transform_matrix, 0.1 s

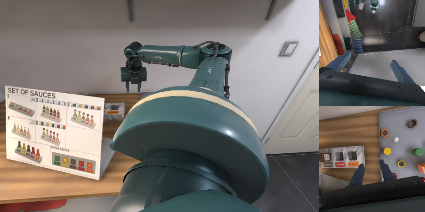R 334 -673 1034, 23 -24 -95, -88 -46 -10, 42. L 459 189 1254, 0 0 -100, 0 100 0, 110. Base. Head -76 36. Camera 51 -85 1397, 20 -78 -59, -97 -25 0
right matrix: 0.413 -0.882 0.225 0.334 -0.856 -0.461 -0.236 -0.673 0.312 -0.095 -0.945 1.034; gripper: 0.042
left matrix: -1.000 0.001 -0.001 0.459 0.001 1.000 -0.003 0.189 0.001 -0.003 -1.000 1.254; gripper: 0.110
base: 0.000 0.000 0.000
head: -1.322 0.633

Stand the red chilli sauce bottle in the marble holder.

right matrix: 0.216 -0.970 0.113 0.276 -0.931 -0.239 -0.277 -0.686 0.296 -0.045 -0.954 1.033
